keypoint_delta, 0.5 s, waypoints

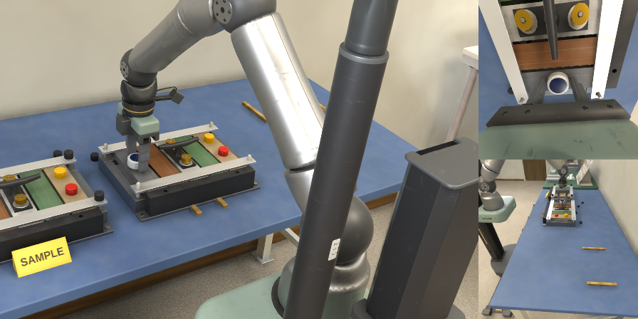R -144 741 1171, 1 100 0, 55 0 -83, 50. Base. Camera 1592, 6 52 85, 99 -11 0

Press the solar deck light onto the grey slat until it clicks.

R500482500 B500500500
